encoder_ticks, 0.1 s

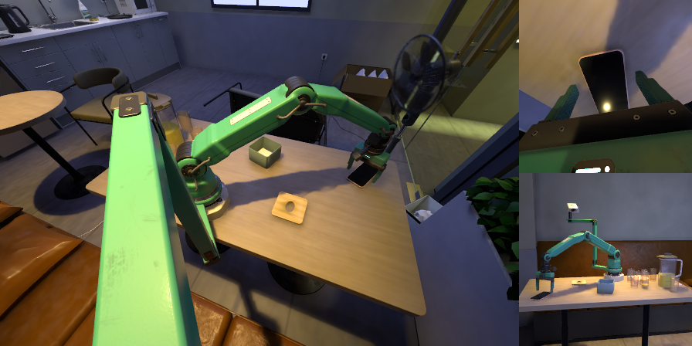R joints 14 56 61 58 -30, 615 -149 757, 8 -2 -100, -29 96 -4, 97. Camera 14 -447 1307, 29 63 -73, 91 -42 0
2203,2687,2740,2712,1701,97

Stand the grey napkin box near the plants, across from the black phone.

2191,2583,2856,2661,1721,97
